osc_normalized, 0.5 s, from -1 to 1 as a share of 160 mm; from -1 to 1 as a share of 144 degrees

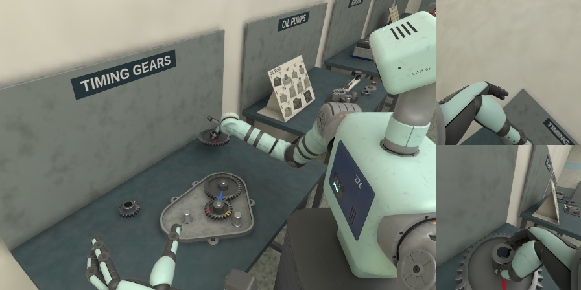R 372 -683 96, 52 -26 -81, -43 -90 1, 34, tips 11 17 104, 19 64 105, 4 63 105. L 465 236 496, 25 -97 3, -97 -25 1, 81, tips 13 10 103, 18 -89 104, 3 -89 105. Camera 366 483 805, 0 -83 -55, -100 -1 2

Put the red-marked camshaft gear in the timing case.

[0.093, 0.448, -0.009, -0.002, 0.002, 0.138, 0.53, 0.010, 0.006, -0.006, 0.000, 0.000, 0.000, 0.000, 0.000, 0.000, -0.001, 0.002, 0.000, 0.000, 0.000, 0.000, -1.00, 0.000, 0.000, 0.000, 0.000, 0.000, 0.000, 0.000, 0.000, 0.000]
